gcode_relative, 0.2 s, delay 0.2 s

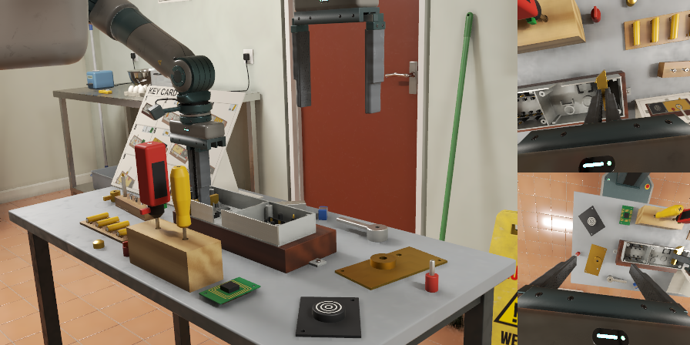R 493 -169 295, 0 0 -100, 0 100 0, 128. L 483 193 70, 0 0 -100, 0 100 0, 8. Base. Camera -209 -780 417, 64 73 -24, 74 -67 -5

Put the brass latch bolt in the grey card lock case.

T2 G91 G1 X0.1 Y0.0 Z-0.5 A0.0 B0.0 C0.0 S0.0
